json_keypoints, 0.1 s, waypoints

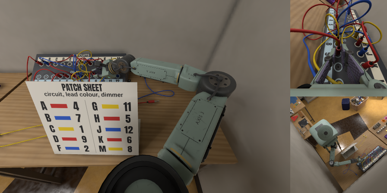R 783 262 930, 37 80 -46, 83 -6 56, 15. Base. Head -2 47. Camera 234 -3 1312, 68 -2 -73, -3 -100 0
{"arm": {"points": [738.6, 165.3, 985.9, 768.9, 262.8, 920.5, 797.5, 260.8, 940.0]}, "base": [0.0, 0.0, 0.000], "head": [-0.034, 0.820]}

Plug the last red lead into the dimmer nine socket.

{"arm": {"points": [739.1, 166.1, 984.8, 775.9, 262.4, 922.7, 792.4, 261.2, 933.8]}, "base": [0.5, -0.8, 0.000], "head": [-0.025, 0.819]}
